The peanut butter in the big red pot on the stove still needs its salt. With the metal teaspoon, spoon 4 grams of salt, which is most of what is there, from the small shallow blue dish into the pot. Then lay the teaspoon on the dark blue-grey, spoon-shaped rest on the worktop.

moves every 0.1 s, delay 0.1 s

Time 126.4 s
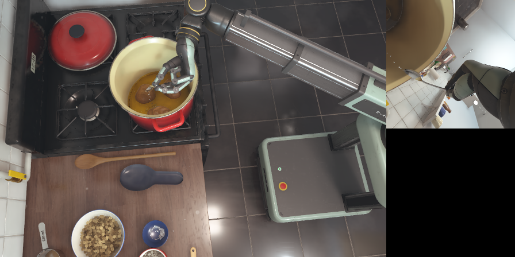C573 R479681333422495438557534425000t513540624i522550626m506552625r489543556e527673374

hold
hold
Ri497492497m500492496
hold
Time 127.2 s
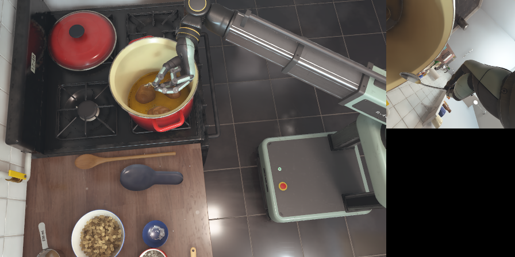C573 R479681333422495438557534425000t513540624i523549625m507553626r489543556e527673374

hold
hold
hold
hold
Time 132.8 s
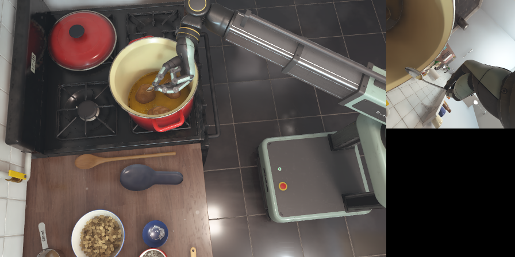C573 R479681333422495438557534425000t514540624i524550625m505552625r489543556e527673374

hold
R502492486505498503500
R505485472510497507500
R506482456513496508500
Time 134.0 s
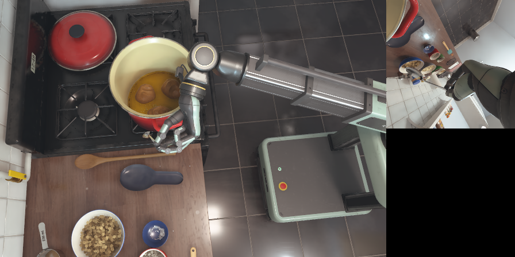C573 R482680286423500437553555436000t514540624i524550625m505552625r489543556e532666327

R495538426495506497500
R494545430493507496500
R494550433491508495500
R494551436490509494500
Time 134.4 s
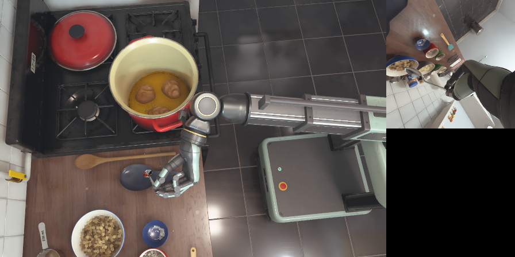C573 R481692262418500442550550429000t514540624i524550625m505552625r489543556e534679307

R495550439488511493500
R495546442483516492500
R494542446477521490500
R494539456472527489500
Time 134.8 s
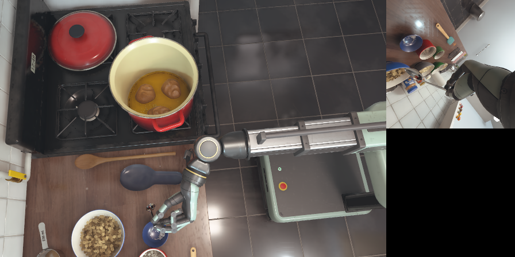C573 R479707242411498454542535416000t514540624i524550625m505553625r489543556e538696288

R495537468469529489500
R496535483469529491500
R496533496472527493500
R497532503477523495500
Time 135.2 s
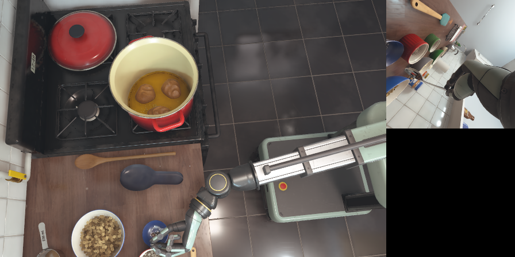C573 R477718232401498484516501401000t514540624i524550625m505553625r489543556e547712274

R498530506482518496500
R498529506489511497500
R499526504494506498500
R499521503
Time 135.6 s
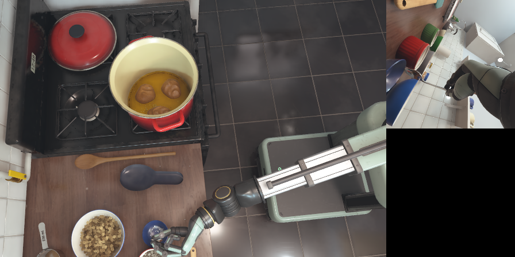C573 R476728234400502502498481402000t514540624i524550625m505553625r489543556e550723269

R500516501
R500511500501499500500
R500508500503497501500
R501506499508494501500
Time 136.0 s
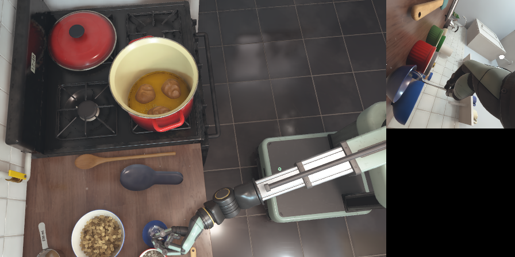C573 R476733234400502503497481402000t514540624i524550625m505553625r489543556e550727269

R503505498512490502500
R504503496515486502500
R504503496516483501500
R504503496516480501500
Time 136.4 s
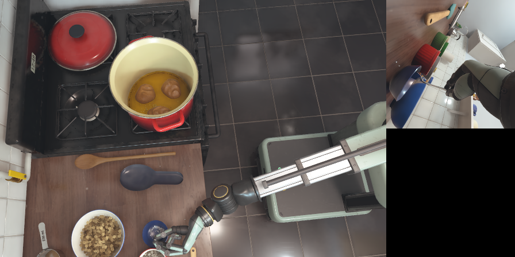C573 R477734233400499492508494401000t514540624i524550625m505553625r489543556e548725273

R503503497516478500500
R504503497516475500500
R504503499517471499500
R505504500517467499500
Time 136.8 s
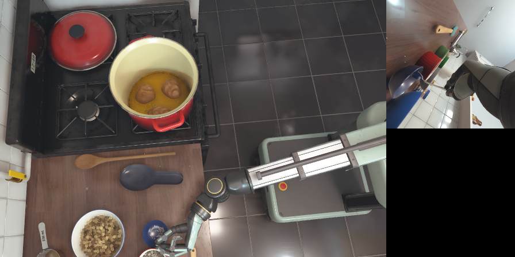C573 R479735230405501468532511406000t513540624i524550625m505552625r489543556e540721279

R505504502517464499500
R506504502517462499500
R506503503518461498500
R505503502519462498500
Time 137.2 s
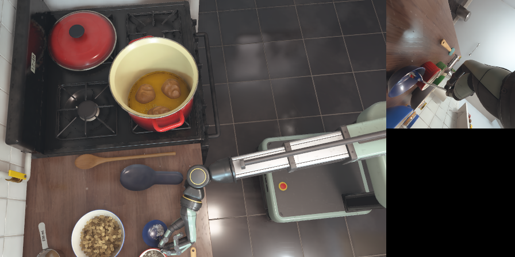C573 R482737229425511435565527429000t513540624i524550625m505553625r489543556e524715285

R503503501520464497500
R502504499521466497500
R501504497522468496500
R500505495523470496500
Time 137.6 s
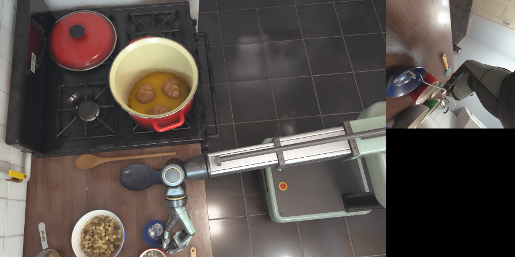C573 R485739229455529416587538467000t513540624i524550625m505553625r489543556e507707282

R499506494523472496500
R499507494522475497500
R500507493521478499500
R501508494520480503500
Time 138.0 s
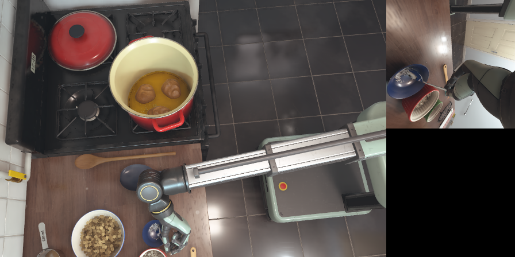C573 R486743227482552417592538504000t513540624i524550625m505553625r489543556e494701270

R503509494518480506500
R505509496516480509500
R506508498513481510500
R507507500508484511500
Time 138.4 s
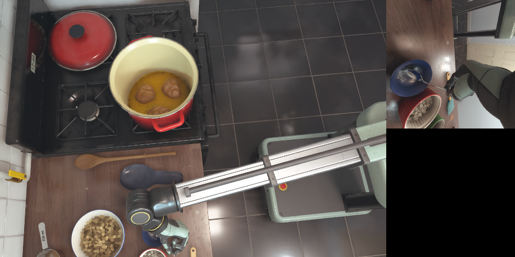C573 R487747226495567426585541531000t513540624i524550625m505553625r489543556e492698259

R507507501503488512500
R508507502498492513500
R508506503494495515500
R507505504492495515500
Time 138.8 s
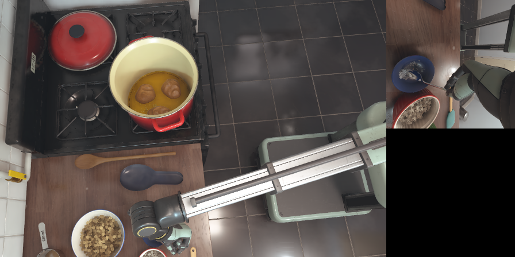C573 R490749226496568427574551544000t513540624i524550625m505553625r489543556e499698257

R506505505490495515500
R504503505490495514500
R503502505490496513500
R502500503490499513500
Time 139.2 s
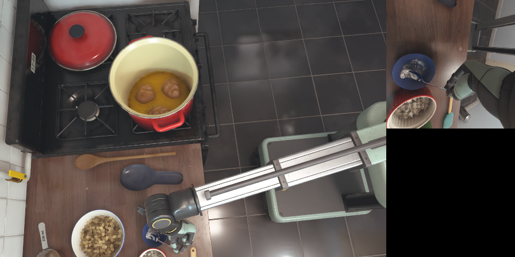C573 R491751227490559420562567541000t513540624i524550625m505553625r489543556e507699263

R502500501489501512500
R501500499488504512500
R501501499488505511500t504517493
R501501499489505511500
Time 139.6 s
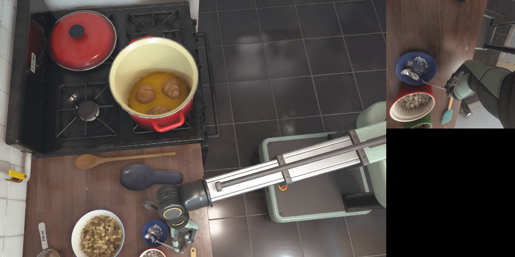C573 R491751227481547413553579531000t513540624i524550625m505553625r489543556e514702268

R502500501489503512500
R505498505491497514500
R507496510493492517500
R508497514495489519500
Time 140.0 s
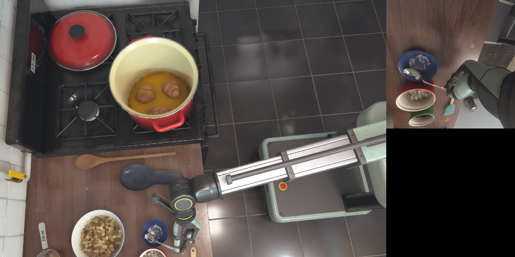C573 R492750227475533409542588521000t514540624i524550625m505553625r489543556e521705273

R508498515496489520500
R505499511497492515500
R503499506
hold
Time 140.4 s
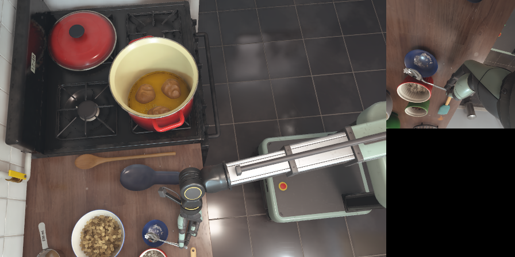C573 R494749231480524405521596520000t514540624i524550625m505553625r489543556e527707279

hold
hold
hold
hold
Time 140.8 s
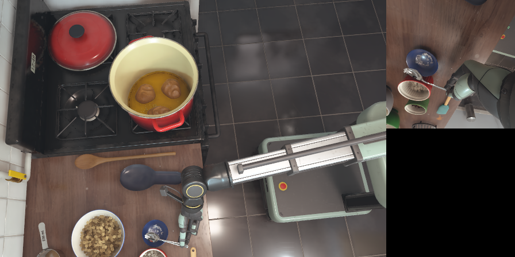C573 R494749231480523405520596520000t514540624i524550625m505553625r489543556e527707279

R500499501
hold
hold
R502496504497499509500
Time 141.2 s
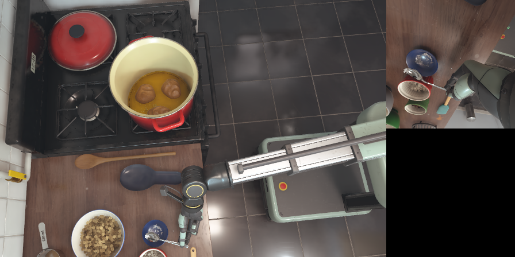C573 R494749231480524405520596520000t514540624i524550625m505553625r489543556e527707279

R503492506493498517500
R504486510491498523500
R504480512491498523500
R503473514492498519500
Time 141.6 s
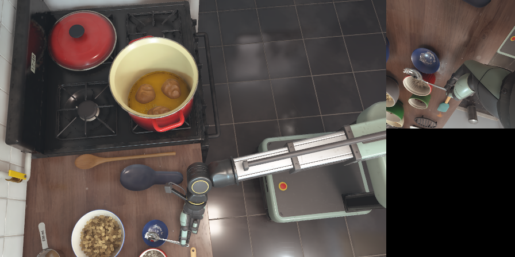C573 R495746233479513403503599513000t514540624i524550625m505553625r489543556e534709284

R502465516494499514500
R501455518497503509500
R501445521499508505500
R500436525500514503500
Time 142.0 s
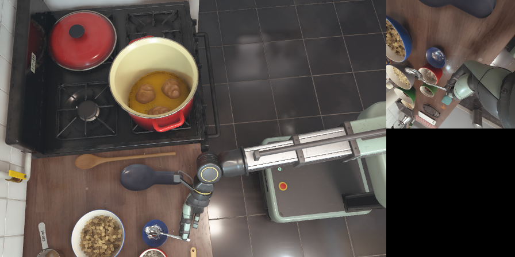C573 R496734238477504403487599507000t514540624i524550625m505553625r489543556e540701289

R499432530500518502500
R497435536500521501500
R495440543499521501500
R495450552499519500500
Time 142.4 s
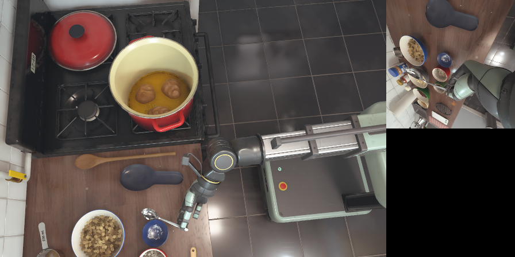C573 R494713248459504409487599510000t514540624i524550625m505553625r489543556e548684294

R496458562499517499500
R496464574498515498500
R497469582497513497500
R497474586496511496500
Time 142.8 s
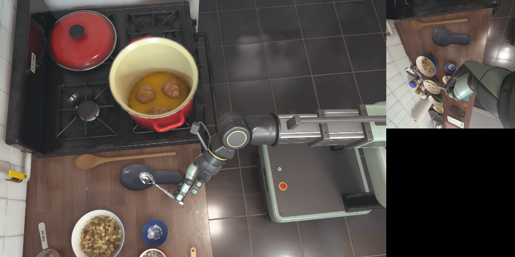C573 R492700269443504418491599511000t514540624i524550625m505553625r489543556e552673309

R497478585495510494500
R497481582494508491500
R497482578492507486500
R497480572488505481500
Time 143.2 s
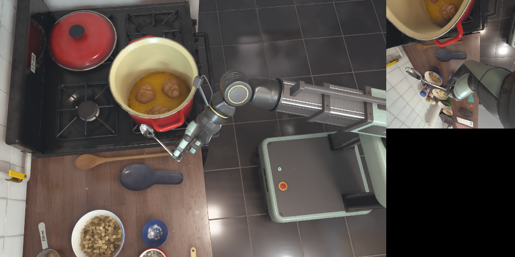C573 R491692296434504425499600506000t514540624i524550625m505553625r489543556e550666329

R497479564484504476500
R495478554476503473500
R492481544468503471500
R488485537461505471500
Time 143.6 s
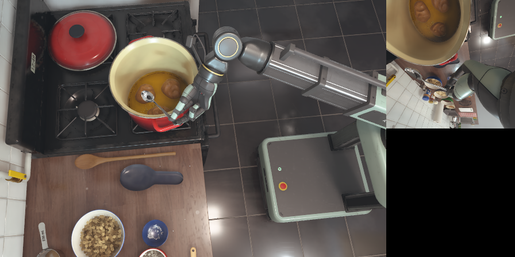C573 R489686317432508427525596487000t514540624i524550625m505553625r489543556e541660350

R485489532458506471500
R484492529459507472500
R483494525462507474500
R483496522466507477500
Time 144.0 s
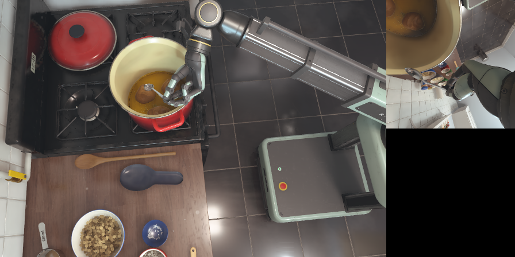C573 R484682327428499431550568447000t514540624i524550625m505553625r489543556e531666367

R484496519470508480500t503516494
R488498513479506486500
hold
hold
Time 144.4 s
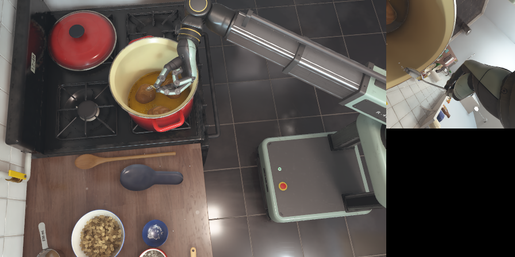C573 R479681333422495438557536426000t514540624i524550625m505553625r489543556e527673374

hold
hold
hold
hold
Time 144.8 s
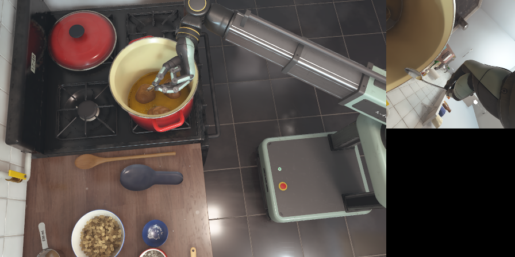C573 R479681333422495438557534425000t514540624i524550625m505553625r489543556e527673374

R500499499
hold
hold
R499499499
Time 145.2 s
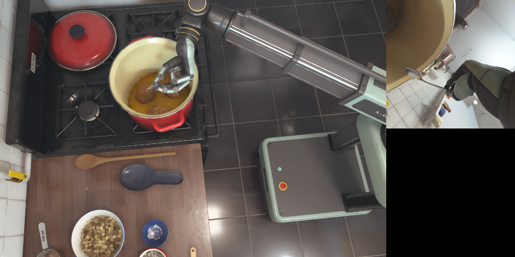C573 R479681333422495438557534425000t514540624i524550625m505553625r489543556e527673374

hold
R501497494503499502500
R505491482510498507500
R509488468518496512500
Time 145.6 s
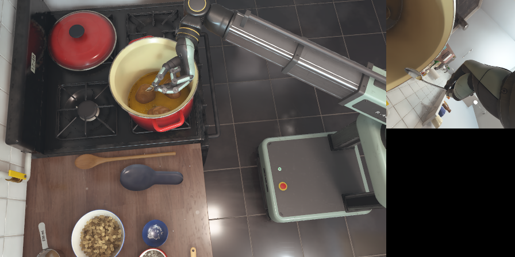C573 R479680332422495438557536426000t514540624i524550625m505553625r489543556e527671372

R512490455525493514500
R514499444531487516500
R515509434538481516500
R516517427543474516500
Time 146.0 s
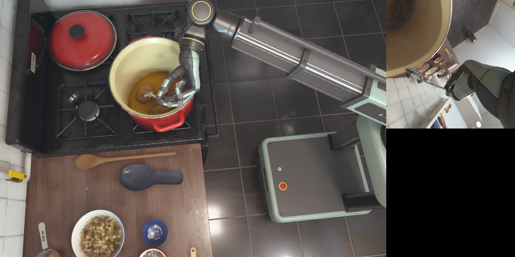C573 R484678317429501430555563445000t514540624i524550625m505553625r489543556e529661355

R517521422547468514500
R516523423547465510500
R513525427545464505500
R510532433542465501500
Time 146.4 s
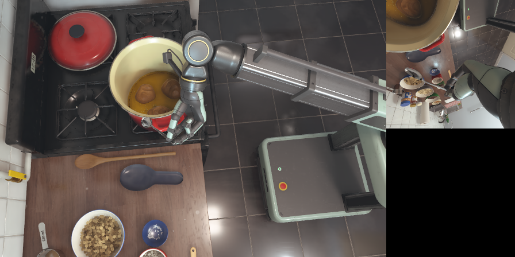C573 R490687292453530417551586503000t514540624i524550625m505553625r489543556e525652324

R508541437541465499500
R506550440540466498500
R504556443540466498500
R502557449539467497500
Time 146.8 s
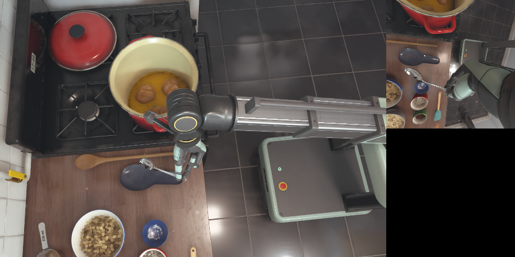C573 R495702272485567427538572558000t514540624i524550625m505553625r489543556e519655290

R499554454539468495500
R496551460539469493500
R492549463541469491500
R489547467541469490500
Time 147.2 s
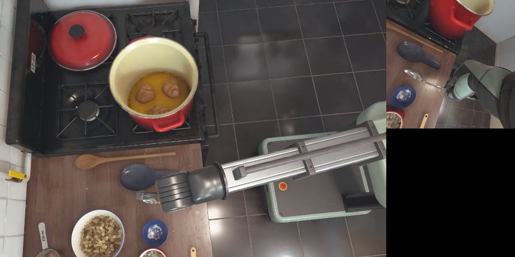C573 R496720259510592461513537592000t514540624i524550625m505553625r489543556e514669256

R488544472539470490500
R488539480535473490500
R490531487531476490500
R491525493526480491500
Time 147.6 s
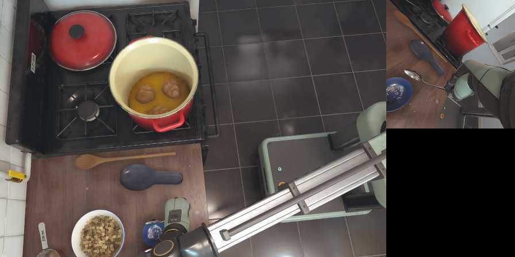C573 R493735252525596509482496598000t514540624i524550625m505553625r489543556e511689230

R493522496521484492500
R495522498514489494500
R497523499508494497500
R498521500
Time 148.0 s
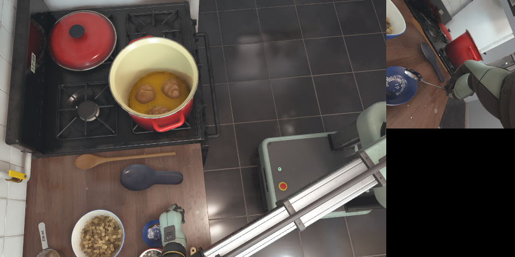C573 R491742251529589535464477590000t514540624i524550625m505553625r489543556e511701221

R499518501
R499513501500499500500
R499508502499499499500
R497505502498497498500
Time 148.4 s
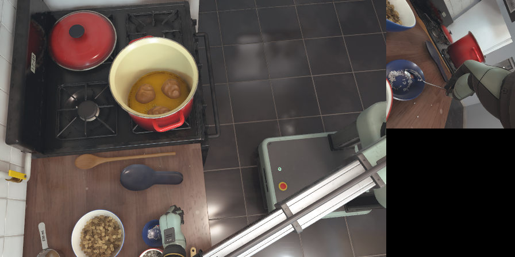C573 R491748251529588537463475589000t514540624i524550625m505553625r489543556e511706221

R495502503496495496500
R492501504495492494500
R490499505495490493500
R489498506496487492500t502516494i497490496
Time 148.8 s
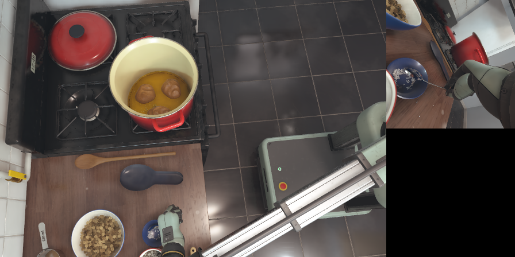C573 R489749251531588535456480588000t514540624i524550625m505553625r489543556e510705223

R488497507496485492500
R487497508498481492500
R485497508499478493500
R483496508501474493500
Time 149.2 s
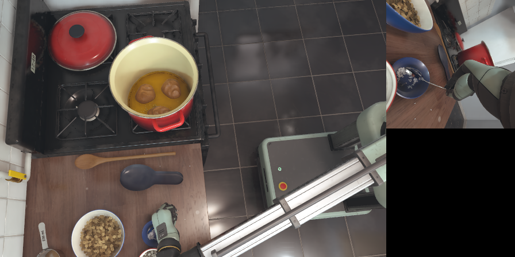C573 R485748253533586538440488579000t513540624i523550626m505553625r489543556e510704226

R480495507502470493500
R478495506503467493500
R477496505503465494500
R476497503503464494500
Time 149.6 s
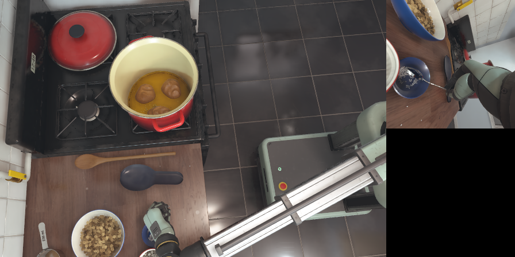C573 R478747256525583550417492555000t513540624i523550626m505553625r489543556e513703230

R475497501502463494500
R474498499501463494500
R473499497500463493500
R474500495500465492500
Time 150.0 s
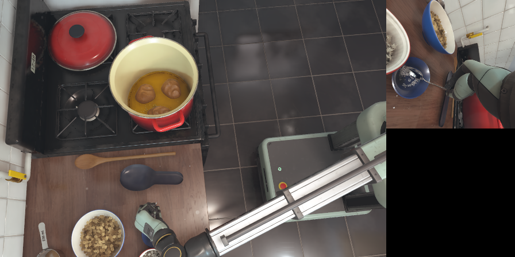C573 R469746256509580559402498517000t513540624i523550626m505553625r489543556e515701236

R477500492500467491500
R481500491500472491500
R487500493500479492500
R494502498497488493500
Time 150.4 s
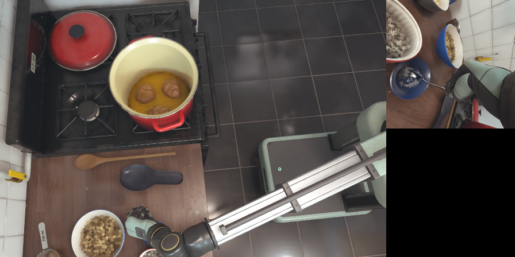C573 R462746253496580560402509482000t513540624i523550625m505553625r489543556e512699241

R501506505494498493500
R506508511490507494500
R510510514488512493500
R513508514490516492500
